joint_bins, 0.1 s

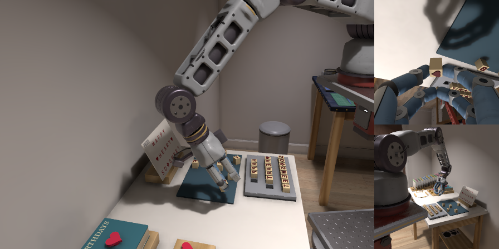R joints -27 70 64 10 74 104, 701 301 87, -49 -7 -87, 14 -99 0, 13, tips 18 -15 146, 18 14 146, -18 6 143, -18 -6 143. Torso joints 553. Base. Camera 800 862 491, 0 -92 -40, -100 3 -6

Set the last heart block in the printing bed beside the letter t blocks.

122 121 146 114 118 110 0 128 128 128 128 128 128 128 128 128 128 128 128 128 128 128 128
